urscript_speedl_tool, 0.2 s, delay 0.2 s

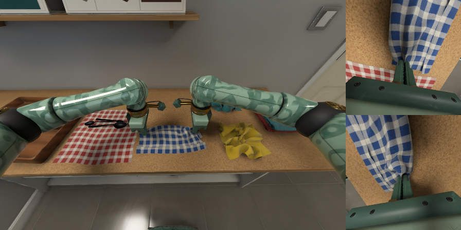R 96 408 308, -1 100 1, 1 -1 100, 2. L -124 412 298, 0 100 0, 0 0 -100, 3. Base. Head 0 46. Camera 1265, 0 72 70, 100 0 0

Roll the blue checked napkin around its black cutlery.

speedl(in_tool([0.000, 0.000, 0.000, 0.00, 0.00, 0.00]), a=5) # right
rq_move(199) # right
speedl(in_tool([0.000, 0.000, 0.000, 0.00, 0.00, 0.00]), a=5) # left
rq_move(246) # left
set_base([0.000, 0.000, 0.00])
set_head([0.00, 0.00])
